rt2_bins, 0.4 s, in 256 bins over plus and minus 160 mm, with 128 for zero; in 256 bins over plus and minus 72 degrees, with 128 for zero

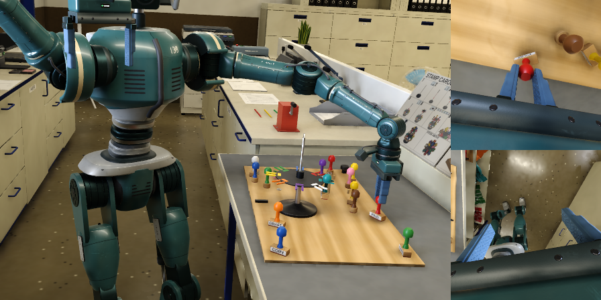R 389 -269 480, 0 0 -100, 0 -100 0, 110. L 548 510 81, 0 0 -100, -83 56 0, 23. Base. Camera 1334 -678 621, -75 58 -30, 60 80 5

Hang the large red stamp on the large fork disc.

0 128 128 128 128 128 128 0 107 126 181 128 128 130 255 128 128 128
